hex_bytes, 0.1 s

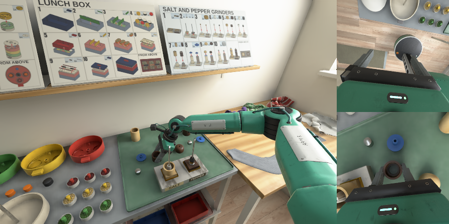R -58 543 494, -48 87 -10, -21 0 98, 49. L -459 233 28, 0 100 0, 93 0 37, 110. Base. Head -22 30. Camera 568, 0 50 86, 100 0 0

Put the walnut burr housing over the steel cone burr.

8218047C1800800800A54800800800800800800000800800800800800
